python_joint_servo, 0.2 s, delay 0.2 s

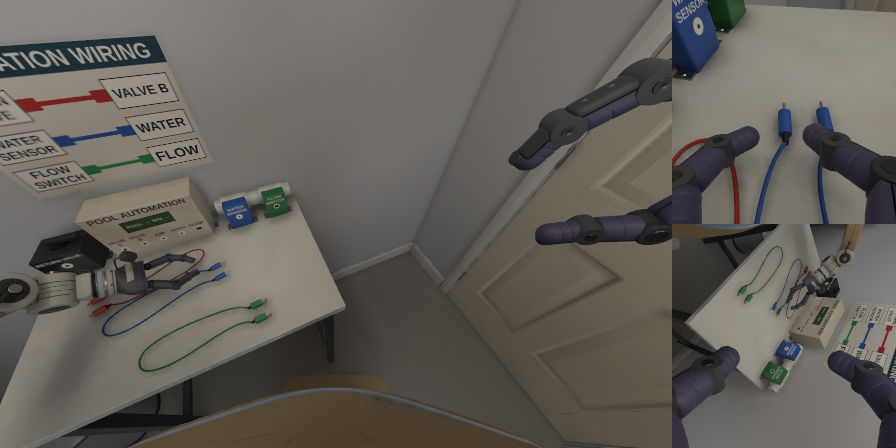R joints 102 59 -24 136 -72 50 131, 216 -154 482, 11 77 -63, 19 60 77, 62, tips 0 -40 146, 0 39 147. L joints 9 64 -25 74 -41 36 119, 408 396 52, 53 -71 -47, -80 -60 1, 30, tips 0 21 146, 0 -25 147. Torso joints 584. Base. Head 0 49. Camera 94 1 591, 66 0 -75, 0 -100 0
right.servo_j([1.784, 1.030, -0.421, 2.380, -1.263, 0.881, 2.294])
right.gripper.move(0.062)
right.move_thumb(0.000, -0.040, 0.146)
right.move_index(0.000, 0.039, 0.147)
left.servo_j([0.149, 1.116, -0.429, 1.295, -0.721, 0.622, 2.072])
left.gripper.move(0.030)
left.move_thumb(0.000, 0.021, 0.146)
left.move_index(0.000, -0.025, 0.147)
torso.move(0.584)
base.move(0.000, 0.000, 0.000)
head.move(0.000, 0.849)

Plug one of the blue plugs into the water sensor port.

right.gripper.move(0.063)
left.servo_j([0.145, 1.108, -0.425, 1.301, -0.712, 0.596, 2.078])
left.gripper.move(0.016)
left.move_thumb(0.000, 0.017, 0.146)
left.move_index(0.000, -0.017, 0.146)
base.move(0.000, 0.000, -0.001)
